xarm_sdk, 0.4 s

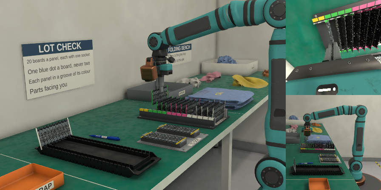R 595 121 122, -1 0 -100, -95 -32 1, 4. Camera -524 1111 407, 77 -61 -20, -63 -78 -3
arm.set_servo_cartesian([595.0, 120.6, 122.4, 179.6, 0.1, -71.6])
arm.set_gripper_position(27)

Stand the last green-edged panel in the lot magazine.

arm.set_servo_cartesian([595.5, 120.1, 112.5, 179.7, 0.1, -71.6])
arm.set_gripper_position(0)
